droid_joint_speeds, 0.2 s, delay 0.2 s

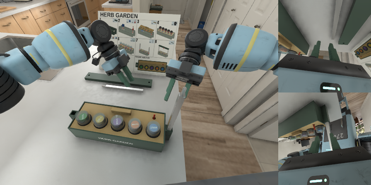R joints 120 40 -100 89 153 -94 81, 406 -140 1053, -72 47 -51, -56 -83 1, 34. L joints 114 13 -87 61 117 -83 107, 565 -3 1001, -24 -44 -86, 87 -49 1, 28. Torso joints 432. Base. Head -6 47. Camera 180 -8 1341, 68 -7 -73, -10 -100 0

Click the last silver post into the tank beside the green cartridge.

[0.00, 0.00, 0.00, 0.00, 0.00, 0.00, 0.00, 0.69, -0.15, 0.04, 0.02, -0.02, -0.04, 0.28, 0.21, 0.75, 0.000, 0.000, 0.000, 0.00, 0.00, 0.00]
